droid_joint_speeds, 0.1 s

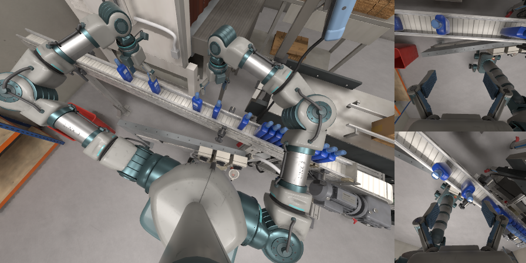R joints 115 -5 -88 70 111 -98 36, 448 125 315, -1 -1 -100, 65 -76 0, 88. L joints -1 115 21 108 119 -97 26, 363 432 344, 0 0 -100, 0 -100 0, 96. Torso joints 352. Base. Head 25 69. Camera 63 29 806, 33 15 -93, 42 -91 0

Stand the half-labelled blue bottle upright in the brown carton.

[-0.07, -0.24, 0.05, -0.21, -0.12, -0.02, -0.60, 0.14, 0.01, -0.01, 0.00, 0.00, 0.00, 0.00, 0.00, 0.00, 0.000, 0.000, 0.000, 0.00, 0.00, 0.00]
